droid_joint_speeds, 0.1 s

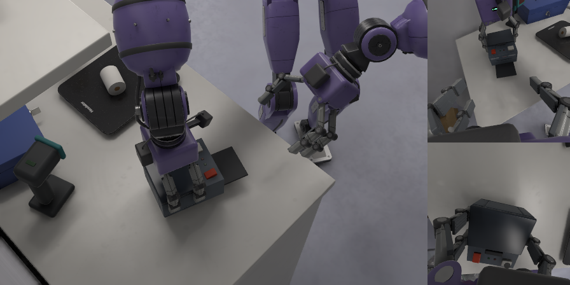R joints -50 135 39 75 128 -54 75, 568 -484 75, 0 0 -100, -96 -28 0, 109. L joints 110 37 -88 106 -129 32 -136, 527 -264 145, 24 -73 -64, -95 -31 0, 128. Torso joints 433. Camera 1099 -489 1033, -53 9 -84, 16 99 0

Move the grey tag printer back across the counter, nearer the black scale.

[-0.41, 0.01, 0.09, -0.73, 0.38, -0.19, -0.57, 0.24, 0.00, -0.01, 0.00, -0.02, 0.01, 0.00, -0.01, 0.00, 0.000]
